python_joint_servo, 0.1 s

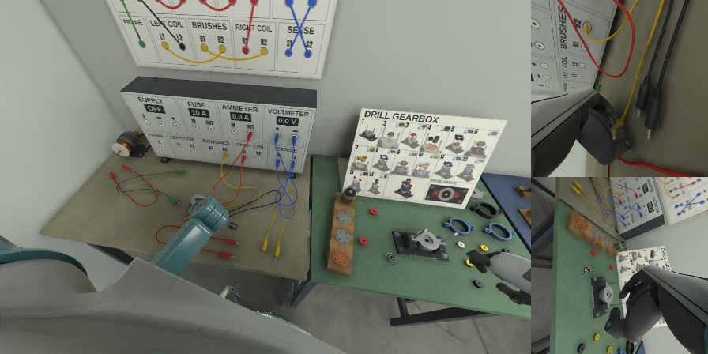R joints -8 30 25 129 52 -83 -51, 376 -371 163, 30 -26 -92, 66 75 0, 11, tips 18 28 106, 17 66 108, 6 43 74. L joints -7 12 -9 109 -37 -88 34, 324 378 -1, -30 43 -85, -82 -58 0, 2, tips 17 -35 105, 19 -58 106, 6 -44 72. Torso joints 407. Base. Head 21 51. Camera 109 27 618, 59 23 -77, 36 -93 0
right.servo_j([-0.142, 0.518, 0.436, 2.259, 0.914, -1.446, -0.897])
right.gripper.move(0.011)
right.move_thumb(0.018, 0.028, 0.106)
right.move_index(0.017, 0.066, 0.108)
right.move_middle(0.006, 0.043, 0.074)
left.servo_j([-0.122, 0.207, -0.154, 1.894, -0.645, -1.542, 0.602])
left.gripper.move(0.002)
left.move_thumb(0.017, -0.035, 0.105)
left.move_index(0.019, -0.058, 0.106)
left.move_middle(0.006, -0.044, 0.072)
torso.move(0.407)
base.move(0.000, 0.000, 0.000)
head.move(0.370, 0.882)

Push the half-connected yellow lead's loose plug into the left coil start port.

right.move_thumb(0.018, 0.028, 0.107)
right.move_index(0.017, 0.066, 0.107)
right.move_middle(0.006, 0.043, 0.073)
left.servo_j([-0.124, 0.207, -0.154, 1.903, -0.642, -1.549, 0.593])
left.gripper.move(0.000)
left.move_thumb(0.019, -0.043, 0.101)
left.move_index(0.020, -0.050, 0.103)
left.move_middle(0.006, -0.044, 0.069)
